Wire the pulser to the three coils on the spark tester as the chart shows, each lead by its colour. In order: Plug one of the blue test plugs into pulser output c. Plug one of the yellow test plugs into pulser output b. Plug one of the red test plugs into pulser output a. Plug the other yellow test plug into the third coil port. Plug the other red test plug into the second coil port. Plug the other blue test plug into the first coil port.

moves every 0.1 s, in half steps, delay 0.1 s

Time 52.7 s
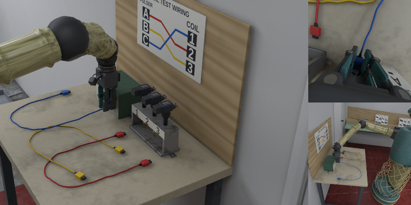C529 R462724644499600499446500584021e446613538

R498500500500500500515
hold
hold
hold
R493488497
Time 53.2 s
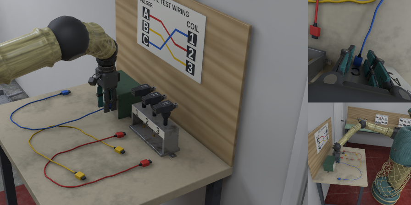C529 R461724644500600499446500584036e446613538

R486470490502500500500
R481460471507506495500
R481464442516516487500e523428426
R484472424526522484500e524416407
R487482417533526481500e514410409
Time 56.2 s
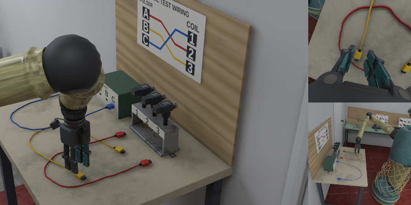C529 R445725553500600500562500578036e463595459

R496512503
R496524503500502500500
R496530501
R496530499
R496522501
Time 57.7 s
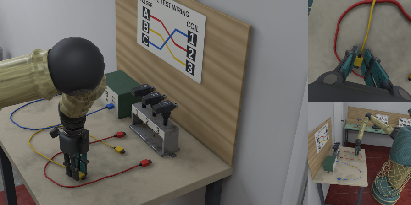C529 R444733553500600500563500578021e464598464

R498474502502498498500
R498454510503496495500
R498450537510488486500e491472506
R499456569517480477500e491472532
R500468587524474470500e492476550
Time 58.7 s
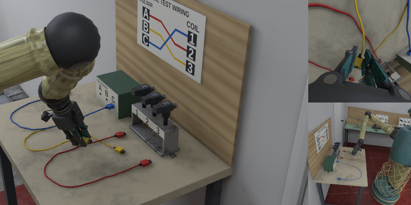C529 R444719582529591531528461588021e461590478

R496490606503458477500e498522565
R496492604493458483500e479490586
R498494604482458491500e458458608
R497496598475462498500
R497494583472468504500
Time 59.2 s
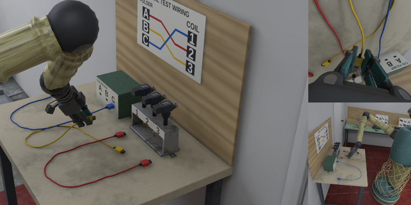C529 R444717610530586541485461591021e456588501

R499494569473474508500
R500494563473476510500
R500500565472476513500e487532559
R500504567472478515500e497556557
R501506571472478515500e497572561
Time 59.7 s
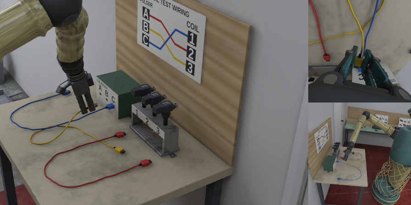C529 R444717630515596523463484592021e445585524

R505510572472476515500e489580571
R509516569478480514500e483580572
R515526556485486508500e483572559
R520528535493492505500e488554540
R517524518
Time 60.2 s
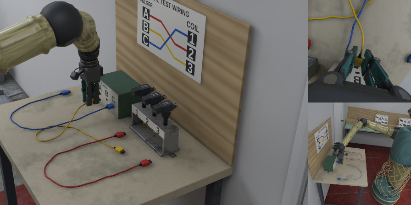C529 R446721648500600501448499585021e442606542

R513514508
hold
hold
hold
hold
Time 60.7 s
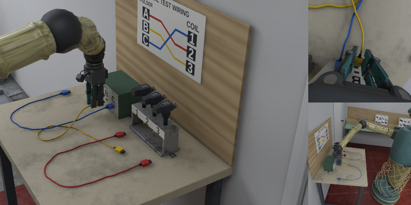C529 R449724650499600500447499585021e441611544

R502500510500500498500
R505500519500498498500
R507500519
R512500512
R513498508
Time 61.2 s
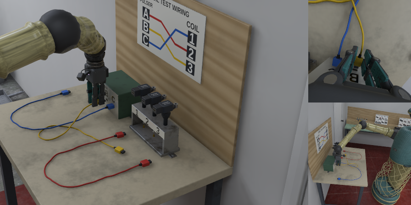C529 R450725653500600499446500584021e439612547

R513498508
R511500508
R514500510
R514500510
R514500512
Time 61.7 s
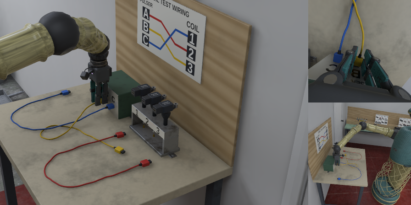C529 R453724655499600499446501584021e439614549

R512500510
R507500507
R503500504
R498500500
hold
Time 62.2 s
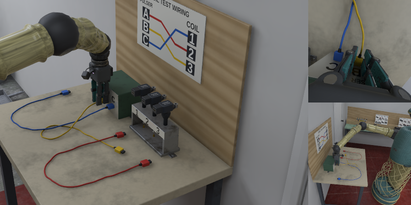C529 R454724655499600499446501584021e438614549

R498500500
hold
hold
R498500500500500500515
hold
hold
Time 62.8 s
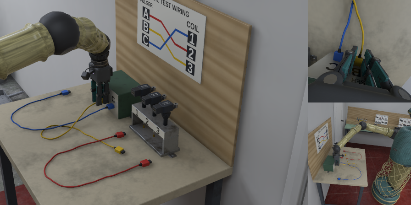C529 R454724655500600500446500584029e439614549

hold
R495488495502500500500e508492487
R486466488e512474476
R493452467509500493500
R513456439520502485500
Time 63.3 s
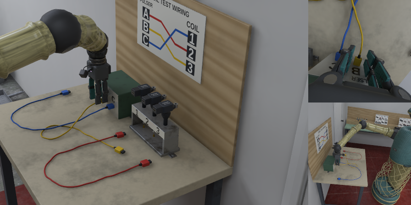C529 R452720654501600501446499584036e440611546

R533468414527504482500e542414392
R549478399529504479500e539420385
R554490390518504487500e536444391
R553498388498504498500e535476403
R553506397483502511500
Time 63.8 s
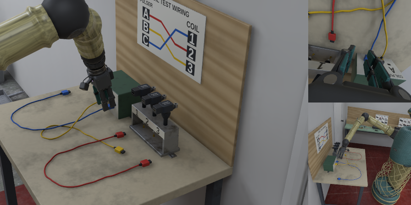C529 R463714628516596521448490585036e450590519

R547518410475502520500
R534532434473502520500
R520544460476502518500e515548504
R507544483484500513500e510544513
R501534494493500505500e504528514
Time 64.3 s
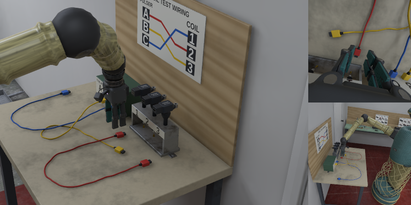C529 R472721609501600502450499587036e457597508

R500520498
hold
hold
R498498502
hold
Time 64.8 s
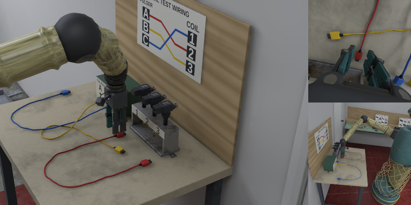C529 R472725609500600500450500587036e458601509

hold
R498512500
R498526498500502500500
R498532498
R498530500
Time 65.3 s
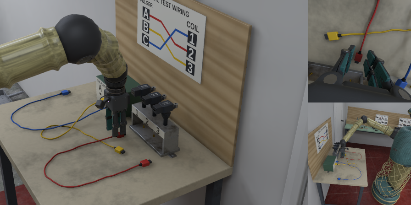C529 R472729609500600500451500587036e457602510

R498522498
R498514498
R498506500
hold
hold
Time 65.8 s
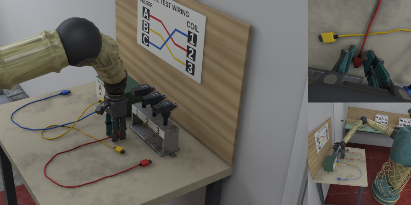C529 R472734609500600500451500587036e457605512

R498498500500500500464
hold
hold
R500500500
R500496500
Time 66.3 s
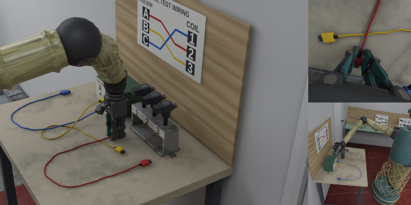C529 R472733609500600500451500587021e457605512

R500476500e502492488
R497456505504500497500e499476484
R481448523512500488500e490454489
R466450544523500478500e479440505
R457460559530498471500e467432523
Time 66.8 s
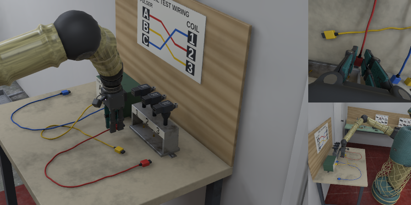C529 R470725612506600507451497587021e457599510

R450470569534498470500e458434541
R443478576533498477500e452446556
R436484583526496484500e453466564
R433488587511496494500e460492569
R433490589497498507500e468516570
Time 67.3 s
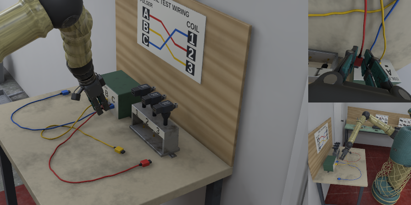C529 R454718632525591533447485583021e446585522

R438496585480498517500e480544566
R445500577469496523500e486566567
R455506572467496523500e481576574
R464512566469498519500e470578580
R484524553478498514500
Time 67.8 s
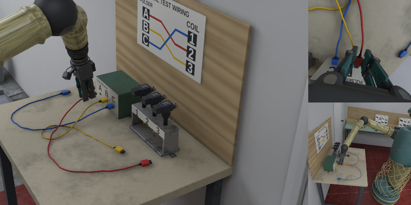C529 R440718654509599511447495585021e439597542

R504532540489498508500
R516528524496500503500
R514520512
R507510505
hold
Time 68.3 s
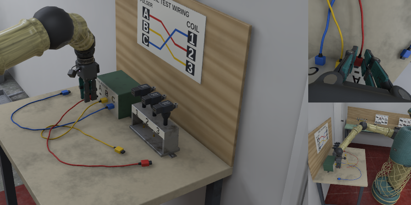C529 R442725662503600502447500585021e434612554

hold
hold
R504498510
R505496519
R507498519
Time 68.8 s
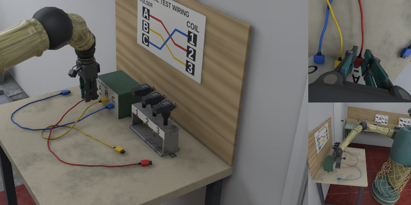C529 R442724663504600503447500585021e433613554

R512500512
R513500506
R513500506
R511500508
R514500512
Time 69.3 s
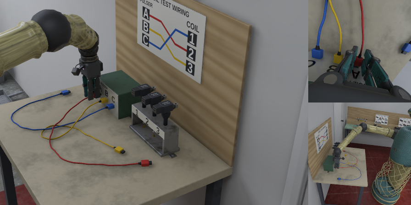C529 R445724666504600502447500585021e432615557

R516500512
R516500512
hold
hold
R503500504
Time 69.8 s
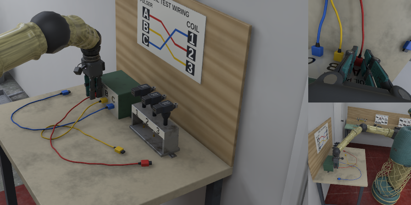C529 R446724667503600501447500585021e431617558

R498500500
hold
R498500500
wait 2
R498500500500500500515
hold
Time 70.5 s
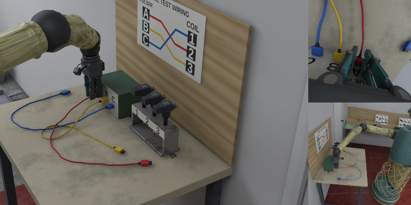C529 R446724667504600502447500585021e431616557

hold
hold
R495488497e505492491
R488470490502502498500e510474484
R491458471505508491500
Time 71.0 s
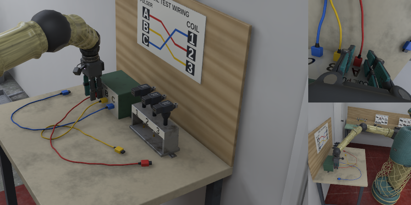C529 R446724667504600502447500585036e432615557

R505462444509516482500
R521470426512524476500e512402448
R529480416513530468500e493398459
R532486418513534464500e467398481
R530488422512536460500e444408505
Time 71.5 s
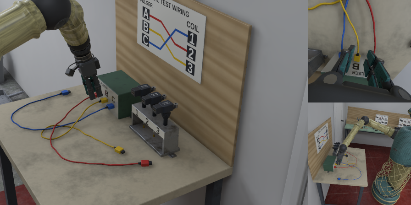C529 R448715651524597510462500593036e434592546

R532490422508538460500e435426522
R534492420504540461500e432446533
R538494419501542465500e442466533
R536496417498544472500e461482524
R535496414497546482500e483492511
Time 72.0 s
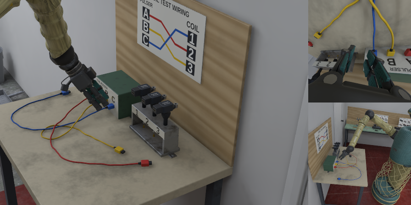C529 R457713629558582503497499600036e419574550

R537498411497548492500e507498493
R538502409498548498500e523504480
R538506407498546500500e530506473
R535512412498542500500e530508475
R532518418498536500500e531512477
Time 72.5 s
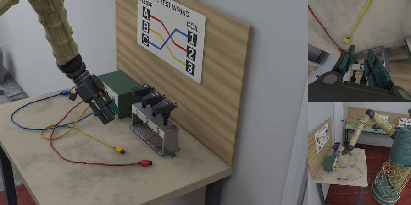C529 R468713605559577476539499592036e421572546

R524528435498528500500e528520485
R518538459498520500500e522530499
R509540480498512500500e514532510
R501532494e508526511
R498516500
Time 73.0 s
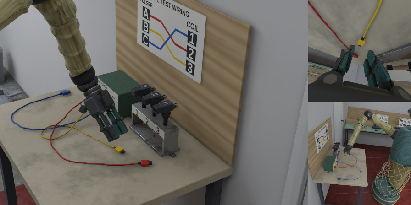C529 R474721589552577462559500581036e428578544

R498506500
hold
hold
R502510498500502500500
R505522495
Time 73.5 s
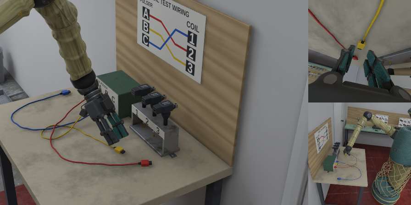C529 R474724589552577462559500580036e428580545

R507528493500502500500
R505526493
R503520493
R501512496
hold
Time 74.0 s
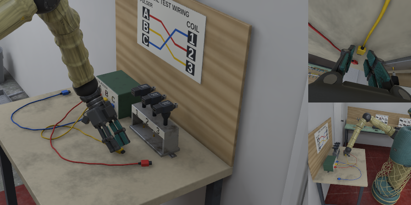C529 R475731587551577461561500580036e429585547

R500500500
hold
hold
R500500500500500500464
hold
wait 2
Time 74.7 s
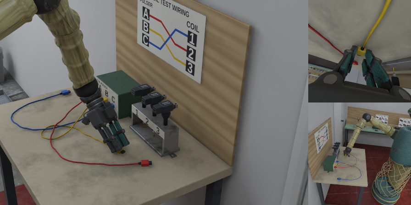C529 R476731587551577461561500580021e429585547

R498486500500498500500e503492491
R500464500500496500500e499472482
R503446495500486500500e494452473
R508436487500468500500e490434461
R515432481500452498500e488422447
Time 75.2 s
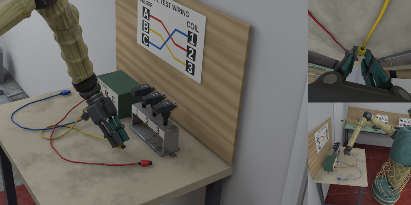C529 R476724587553577464556500583021e429579543

R518434475500442498500e492420434
R522442470500436500500e496424424
R524446470500434500500e504432412
R526448470500434500500e514442397
R528446469500434500500e522452381
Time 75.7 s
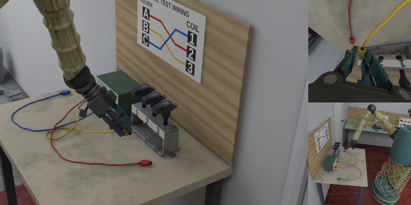C529 R481708581564576497504500600021e427559524

R530446473500438500500e525462377
R533448481500446500500e522474385
R537456490500458500500e513482415
R539464504500472500500e501488455
R534472513500484498500e494492489
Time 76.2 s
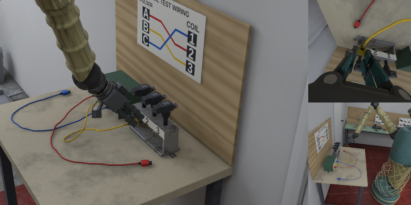C529 R489694575557577531453500588021e432549495

R527482514e493494507
R514490512e496498511
Re499500504
hold
hold
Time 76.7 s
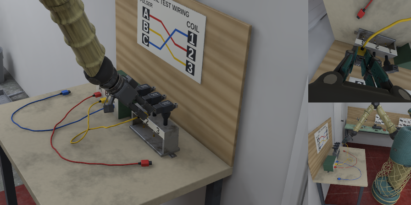C529 R496690578555576534446501584021e431548495

hold
hold
R502498512500500502500
R506498523500498502500e489500532
R508500527
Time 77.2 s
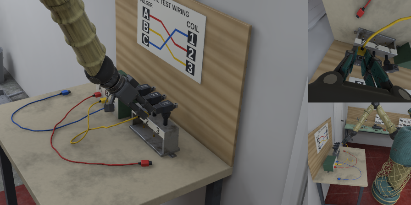C529 R496690579554577535446500584021e431548496

R510498523
R512498514
R511500508
R511500508
R511498508
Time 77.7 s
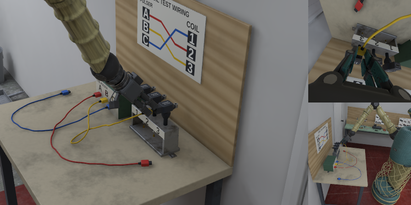C529 R499690584554577535446500584021e429549503

R511498508
R514498512
R514498512
R514498512
hold
